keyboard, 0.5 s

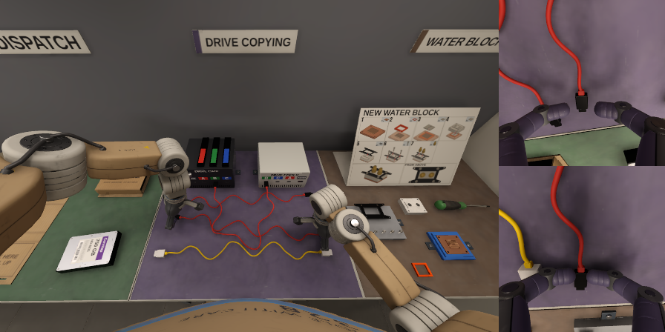R 243 656 243, 21 98 1, 8 -3 100, 11, tips 0 -15 129, 0 13 129. L -254 638 305, -25 97 4, -17 -1 -99, 27, tips 0 22 130, 0 -21 131. Base. Head 0 50. Camera 657, 0 77 64, 100 0 0

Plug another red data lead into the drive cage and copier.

R> d1 f2 z7 thumb 0 -4 0 index 0 6 1 L> d1 f12 k1 x1
